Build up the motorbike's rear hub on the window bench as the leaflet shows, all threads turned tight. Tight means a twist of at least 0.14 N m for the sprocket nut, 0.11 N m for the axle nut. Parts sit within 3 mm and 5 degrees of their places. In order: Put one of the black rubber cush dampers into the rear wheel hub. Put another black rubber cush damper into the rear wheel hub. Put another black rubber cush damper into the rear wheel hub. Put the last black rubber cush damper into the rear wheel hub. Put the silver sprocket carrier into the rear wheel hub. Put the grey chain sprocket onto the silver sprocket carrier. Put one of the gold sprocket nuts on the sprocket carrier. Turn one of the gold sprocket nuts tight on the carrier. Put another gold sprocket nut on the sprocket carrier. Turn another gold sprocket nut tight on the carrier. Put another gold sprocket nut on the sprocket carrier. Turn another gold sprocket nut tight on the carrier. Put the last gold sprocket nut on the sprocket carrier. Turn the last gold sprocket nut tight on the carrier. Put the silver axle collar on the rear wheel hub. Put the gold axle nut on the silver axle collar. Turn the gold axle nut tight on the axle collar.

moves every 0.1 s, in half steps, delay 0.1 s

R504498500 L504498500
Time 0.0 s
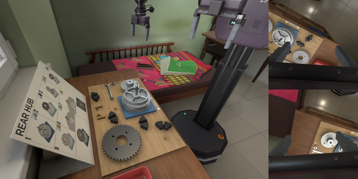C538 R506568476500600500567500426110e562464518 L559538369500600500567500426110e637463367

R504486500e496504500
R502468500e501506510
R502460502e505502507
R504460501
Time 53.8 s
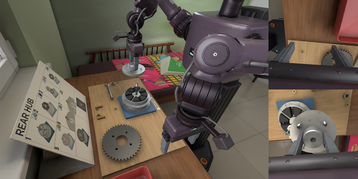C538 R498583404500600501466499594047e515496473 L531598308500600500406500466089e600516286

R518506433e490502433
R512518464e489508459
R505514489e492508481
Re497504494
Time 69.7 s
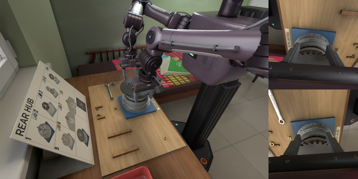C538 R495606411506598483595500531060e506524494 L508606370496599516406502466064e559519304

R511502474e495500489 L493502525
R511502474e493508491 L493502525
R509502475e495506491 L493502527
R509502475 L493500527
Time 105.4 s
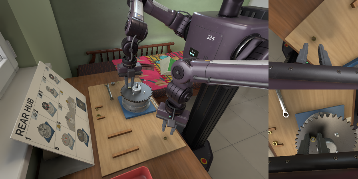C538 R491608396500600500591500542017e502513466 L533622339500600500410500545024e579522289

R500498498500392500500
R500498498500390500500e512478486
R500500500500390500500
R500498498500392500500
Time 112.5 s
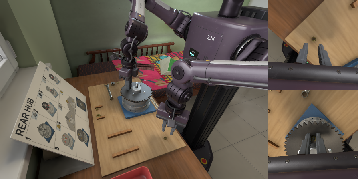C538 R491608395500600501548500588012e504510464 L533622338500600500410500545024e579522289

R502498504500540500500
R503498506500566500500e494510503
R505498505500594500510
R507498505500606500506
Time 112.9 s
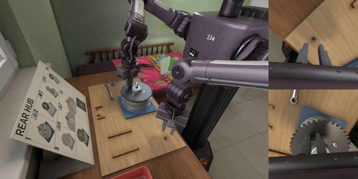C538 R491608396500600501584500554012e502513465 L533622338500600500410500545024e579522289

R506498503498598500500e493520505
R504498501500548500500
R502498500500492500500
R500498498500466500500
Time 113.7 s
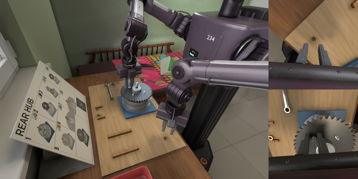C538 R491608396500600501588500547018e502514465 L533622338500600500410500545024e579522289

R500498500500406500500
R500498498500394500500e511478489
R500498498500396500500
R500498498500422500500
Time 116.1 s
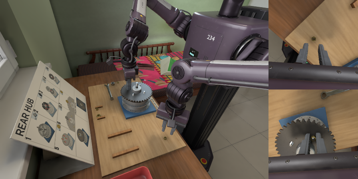C538 R491608395499600501484499599013e506506461 L533622339500600500410500545024e579522289

R502498502500502500510
R502498502500500500504
hold
hold
hold
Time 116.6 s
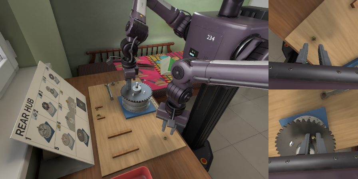C538 R491608395499600501484499599021e506506461 L533622338500600500410500545024e579522289

hold
R500500502500508500500
R500500504500528500500
R500500504500542500500
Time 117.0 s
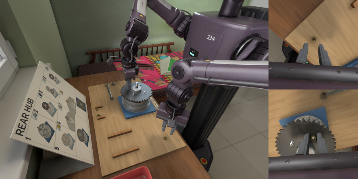C538 R491608395499600501489499599017e505507462 L533622338500600500410500545024e579522289

R500500504498546500500
R502498504498540498489
R502498504500522498500
hold
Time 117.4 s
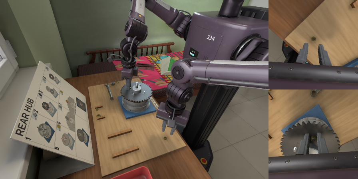C538 R490608395500600500520500598017e504509463 L533622339500600500410500545024e579522289

hold
hold
hold
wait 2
R502500504500516500500
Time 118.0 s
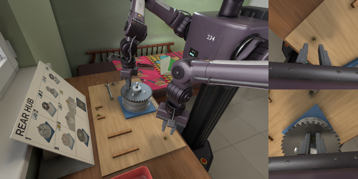C538 R490608395500600500521500598012e504509463 L533622339500600500410500545024e579522289

R502500504500532502500
R502500504500538502500
R502500504500538500500
R502500504500538500500e498504500
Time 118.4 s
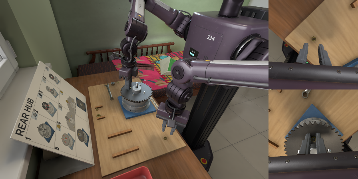C538 R491608396500600500546500589012e503511464 L533622338500600500410500545024e579522289

R502500504500538500500
R502500502500538500500
R502500502500540500500
R502500502500540500500
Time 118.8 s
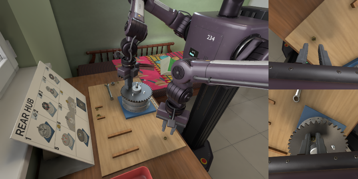C538 R491608396500600501570500572012e503512465 L533622339500600500410500545024e579522289

R502500502500536500500
R502500502500522500500
hold
R502500502498504500500
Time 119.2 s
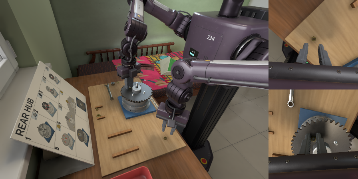C538 R491608396500600501580499559013e502514465 L533622339500600500410500545024e579522289

hold
hold
hold
hold
R502498502500500500510 L500520502500494500500
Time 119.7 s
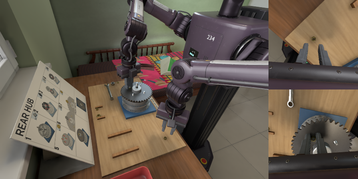C538 R491608396500600500581500559013e502514466 L533622339500600500410500545024e579522289

R502498502500500500506 L500540504500490500500
L500546502
L502540502498496502500
L502528502
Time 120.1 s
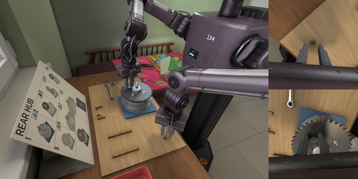C538 R491608396500600500581500559021e502514466 L533631339500600500408500540024e575527289

R500496504 L502518502500500500482
R497480510500496500500
R493466525500492500505
R479478559500478500500e514484547 L500498502
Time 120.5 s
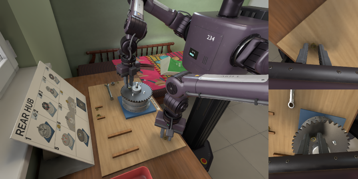C538 R490604398500600500579500561019e503512469 L533634339500600500408500540015e574528289

R467500593500464500500e516494569 Le498508498
R461516608500458500500e518506578
R459526612500458500500e517514576
R457528612500456500500e521516572
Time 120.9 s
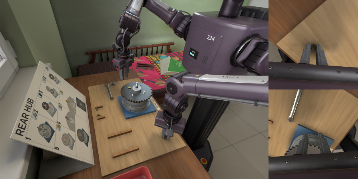C538 R482607421500600500558500582024e507512486 L533634339500600500408500540012e575529289

R461530608500456502500e520522566
R466538597500458502500e513540559
R472548580502462500500e504552546 L504498500
R484550548502476500500e497546527 L502486500
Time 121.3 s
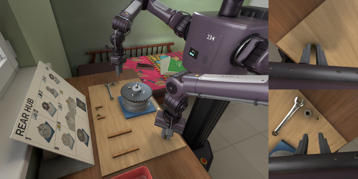C538 R473616442501600500529500596024e511521500 L533634339500600500408500540012e575529289

R494542519500488502500 L500470502500498500500
R500524504 L496452513500492500500
L491436527500484500500
L480430551500476500500
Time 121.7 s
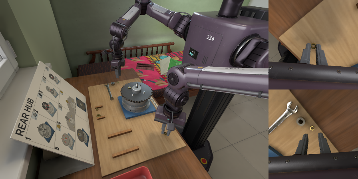C538 R472622444500600500524500597024e511524502 L532624342500600500406500534012e575525290

R502498500 L471430572500468500500e449462545
L464436583500464500500e439460558
L461440589500462500500e440448570
L461440591502462500500e445450577
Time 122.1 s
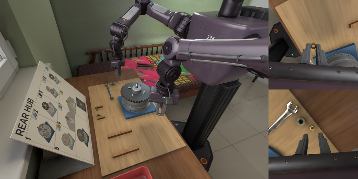C538 R472622444500600500524500597024e510524502 L524610360500600499400500508012e563515302

L463440589502462500500e455452580
L462442587500462500500e462456581
L462442587500464500500e464468581
L463440589502464502500e474464586
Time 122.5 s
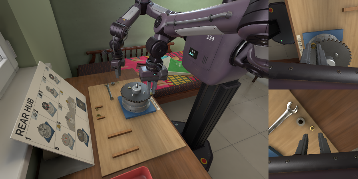C538 R472622444500600500524500597024e510524502 L515596380500600499402500479012e554505320

L462446587502464502500e479466589
L464468585500464500500e470490586
L469500574500466500500e465514575
L480540547502472502500
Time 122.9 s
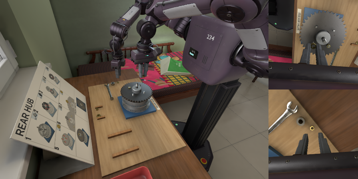C538 R472622445500600500524500597024e510524502 L506590399501600499412500453012e548502339

L492568517502480502500
L502566500500490502500
L503546496
L504522498
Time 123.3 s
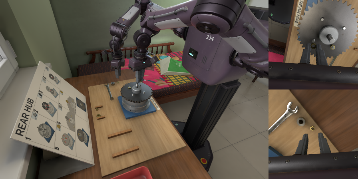C538 R472622444500600500524500597024e510524502 L505603401500600500417500445012e543510341

L504506501
hold
hold
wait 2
R504498498 L503498496
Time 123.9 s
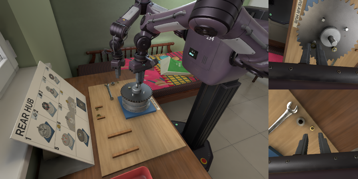C538 R472622444500600500524500597024e510524502 L505604401500600499417499445012e543510341

R503498496 L503500494
hold
hold
hold
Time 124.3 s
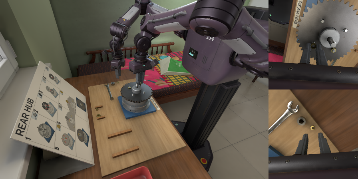C538 R472622444500600500524500597024e510524501 L505604401500600500417499445012e543510340

L502500500502500500500
L502504500
L504510500
L504514500
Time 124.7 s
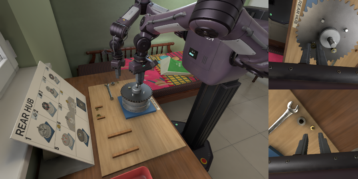C538 R472622444500600500524500597024e510524501 L505605401500600500417500445012e542511340

L502510500
hold
hold
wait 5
L504498501500546500500e506484513
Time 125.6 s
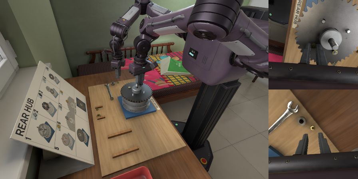C538 R472622444500600500524500597024e510524501 L505607401500600500417500445012e542512340

L506498503500592500500
L506498501500608500500
L506498501500608500500e514470518
L508498499500608502500
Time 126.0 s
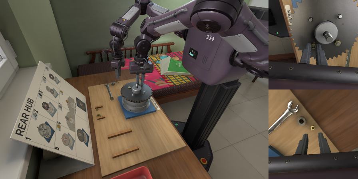C538 R472622444500600500524500597024e510524501 L506607401501600500400501508012e545506344

L508498499502610502500
L508498497502610500500e517472520
L506498497500608500510e519470526
L505498495500608502506
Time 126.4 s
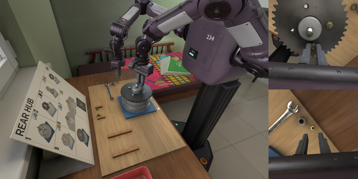C538 R472622444500600500524500597024e510524501 L507607401501600500439500579012e549499348

L505498495500594502500
L504498500500516500500
L502498502500432500500e487518492
L498500500500396500500
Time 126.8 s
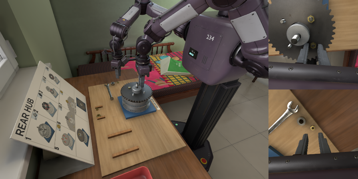C538 R473622444500600500524500597024e510524501 L507607401500600500469500595018e550498348

L498500500500392500500
L498498502500390500500e478530485
L498498502500390500500
L500498500500392500500
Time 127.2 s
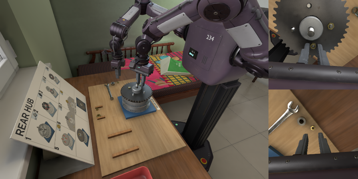C538 R472622444500600500524500597024e510524501 L506607401500600501409500541018e545505344

L500500498500392498488e485530490
L498500498500392498500
L500498498498406500500
L502498500500484500500
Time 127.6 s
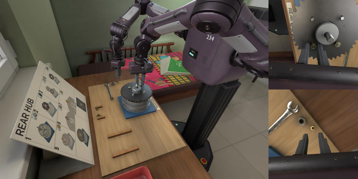C538 R472622444500600500524500597024e510524501 L505607401501600501408501461018e542511341

L506500499500568500500e508482513
L508500499500602502500
L508500499500608502500
L508500497500610500500e515470520
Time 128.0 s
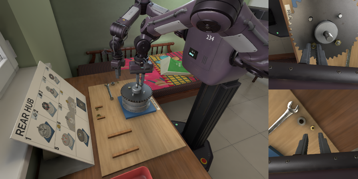C538 R473622444500600500524500597024e510524501 L506607401500600500400500507012e545506343

L508500497500610500500e517468524
L505500495500608502500e517472522
L505500495500608502510
L503500496500610500506
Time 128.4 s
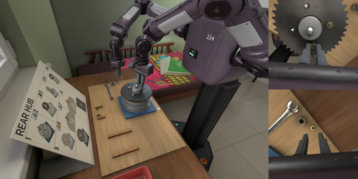C538 R472622444500600500524500597024e510524501 L507607401500600500439500579012e549499347

L503500496500594500500
L502500498500516502500e503496506
L500500502500434502500
L500498502500396500500
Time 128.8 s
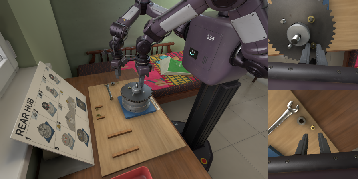C538 R472622444500600500524500597024e510524501 L507607400500600500470500595018e549498348

L500498502500390500500e480530484
L498498502500390500500
L498498502500392500500
L498498500500392500500e480530488
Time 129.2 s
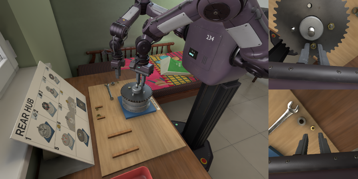C538 R472622444500600500524500597024e510524501 L506607401500600500409500541018e545505344

L498498498500392500488
L498500498500392500500
L500500498500398498500e487528494
L502498498500436498500
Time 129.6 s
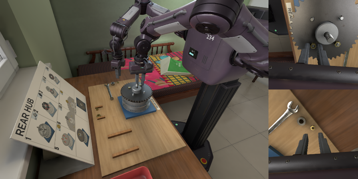C538 R472622444500600500524500597024e510524501 L505607401500600500408500461018e542511341

hold
hold
hold
hold
hold
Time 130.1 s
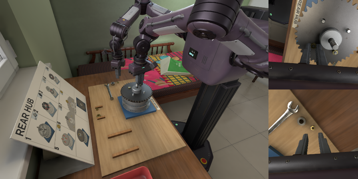C538 R472622444500600500524500597024e510524501 L505607401501600500417501445012e542512340

hold
L504498501500546502500
L506498501500592502500
L508498501500606500500e512472517
L508498499500608500500e515468520
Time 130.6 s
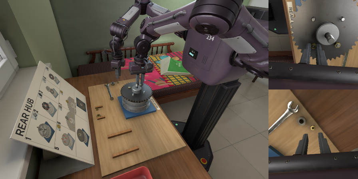C538 R472622444500600500524500597024e510524501 L506607401500600500400500497012e544508343

L508498499500610500500e516470518
L508498497500608500500e516472518
L508498497502608502500e516474518
L506498497502608502510e517474520
